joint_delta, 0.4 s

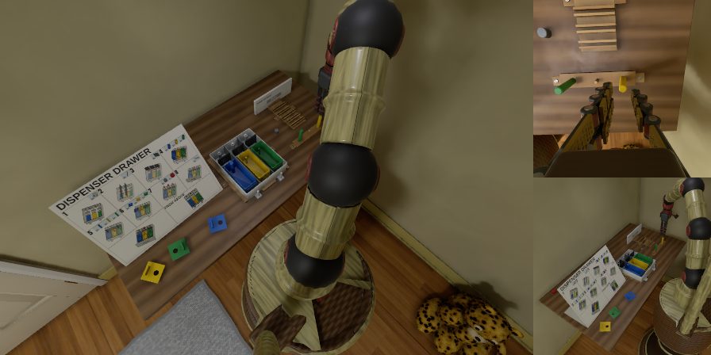R joints 53 26 24 77 0 53 -54, 426 -522 130, 0 1 -100, 1 -100 -1, 28. Torso joints 203. Base. Camera 25 141 858, 36 -32 -87, -66 -75 0

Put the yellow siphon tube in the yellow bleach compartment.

R502519514499500468498500 B500500500
